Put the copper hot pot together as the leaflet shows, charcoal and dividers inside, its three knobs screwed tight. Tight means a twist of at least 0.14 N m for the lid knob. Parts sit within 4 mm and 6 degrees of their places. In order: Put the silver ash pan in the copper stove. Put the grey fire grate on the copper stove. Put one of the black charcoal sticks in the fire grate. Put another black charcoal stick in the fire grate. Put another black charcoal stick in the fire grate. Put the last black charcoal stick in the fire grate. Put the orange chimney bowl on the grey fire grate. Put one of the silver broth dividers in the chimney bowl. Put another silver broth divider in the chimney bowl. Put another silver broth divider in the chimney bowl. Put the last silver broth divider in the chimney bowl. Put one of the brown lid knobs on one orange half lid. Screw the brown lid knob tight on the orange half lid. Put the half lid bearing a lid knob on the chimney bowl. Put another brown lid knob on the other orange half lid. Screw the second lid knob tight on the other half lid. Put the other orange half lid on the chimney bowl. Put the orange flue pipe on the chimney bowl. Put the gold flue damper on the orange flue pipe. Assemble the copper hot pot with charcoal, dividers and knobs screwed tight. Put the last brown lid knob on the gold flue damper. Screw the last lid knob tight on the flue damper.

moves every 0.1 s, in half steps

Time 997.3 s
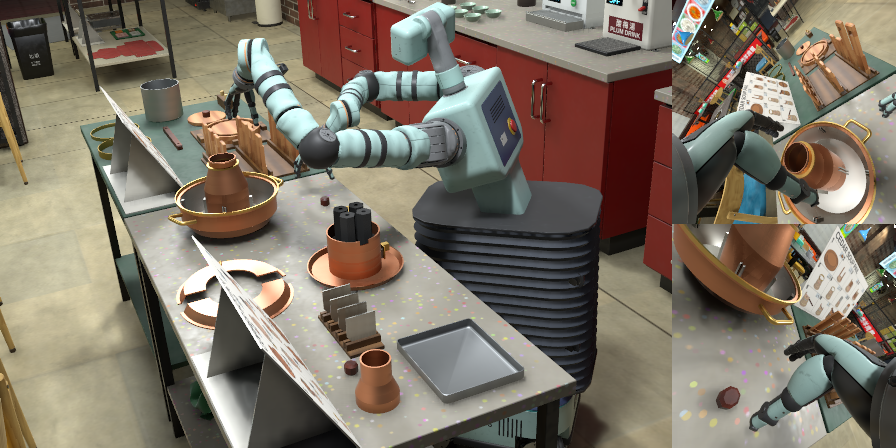C526 R470714770500600500405500532081t513489603i518589604m504590605e512672834 L431658734501600500565500424081t513511603i518411604m503410606e480655666

R504496499 L504496499 B505495500
B515486500
B523479500
B525478500
B518483499
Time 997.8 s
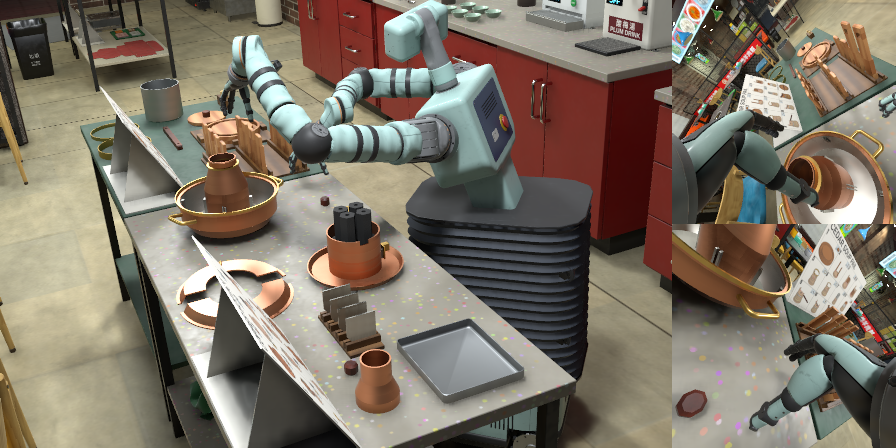C526 R464715781500600499405500532081t513489603i518589604m504590605e507673845 L426659746501600500565499424081t513511603i518411604m503410606e475656677

hold
hold
hold
hold
hold
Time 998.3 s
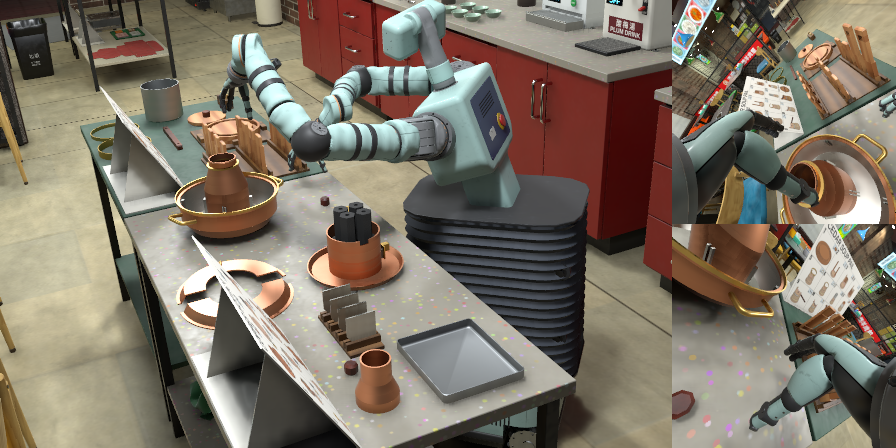C526 R465713781500600500405500532081t513489603i518589604m504590605e506672847 L426658746500600501565501424081t513511603i518411604m503410606e474655679

hold
hold
hold
hold
hold
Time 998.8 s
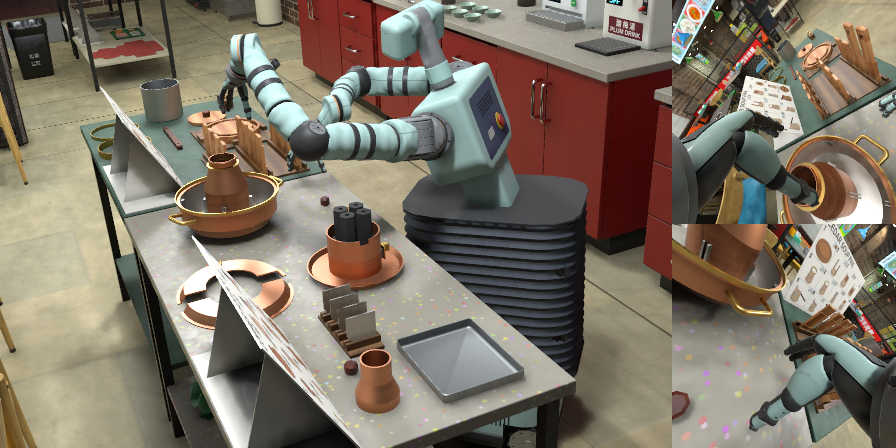C526 R464714782500600500405500532081t513489603i518589604m504590605e506672847 L425658747500600501565500424081t513511603i518411604m503410606e474655679

hold
hold
hold
hold
hold
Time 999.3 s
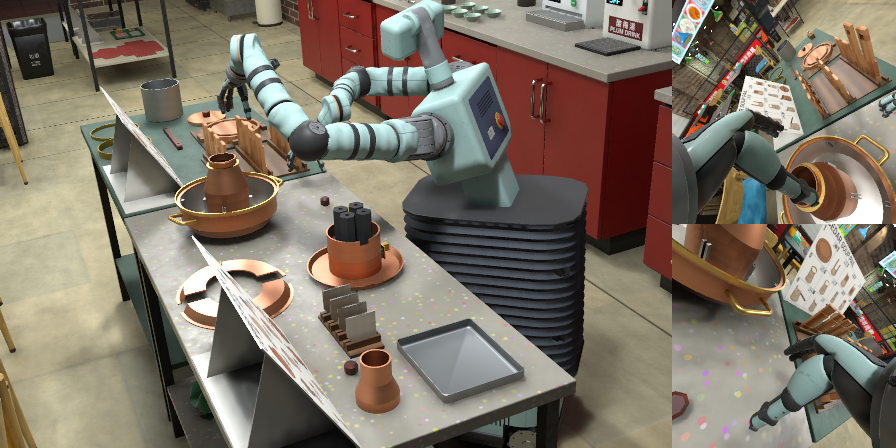C526 R464714782500600500405500532081t513489603i518589604m504590605e506672847 L425658747501600501565500424081t513511603i518411604m503410606e474655679

hold
hold
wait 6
B494506500
B485516499
B478524498
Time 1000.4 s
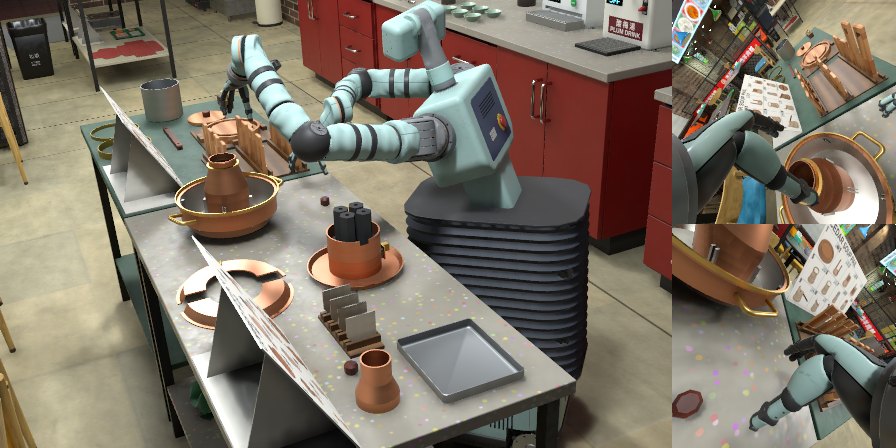C526 R466714778500600499405500532081t513489603i518589604m504590605e508672843 L427659743501600500564499423081t513511603i518411604m503410606e476655675

B478524499
B484517500
hold
hold
hold
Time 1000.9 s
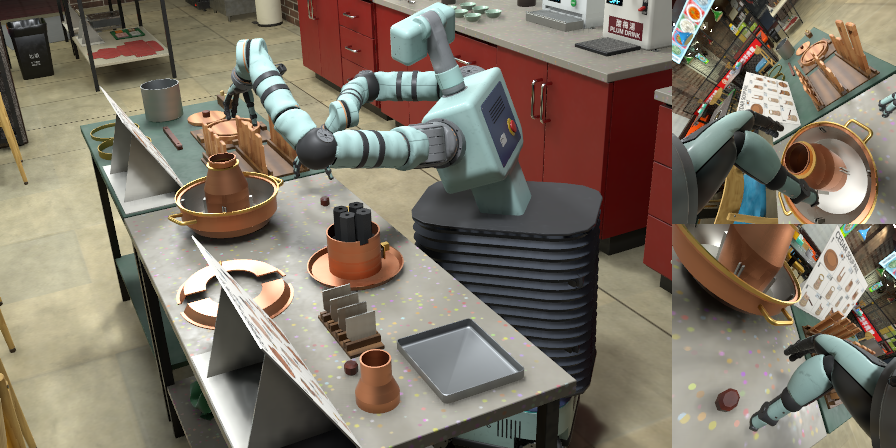C526 R469715771500600499405500533081t513489603i518589604m504590605e512673835 L430659736501600500564500423081t513511603i518411604m503410606e478656667

hold
hold
hold
hold
hold
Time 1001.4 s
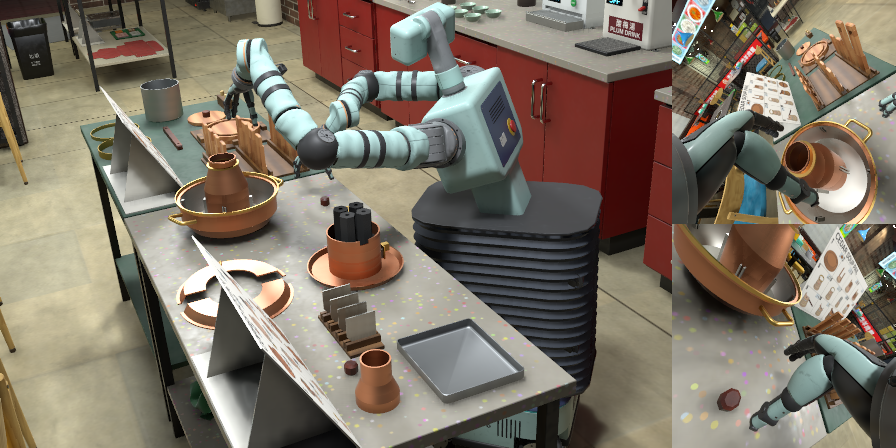C526 R469714769500600500405500532081t513489603i518589604m504590605e512672834 L430658734500600501564500423081t513511603i518411604m503410606e479655666

hold
hold
hold
hold
hold
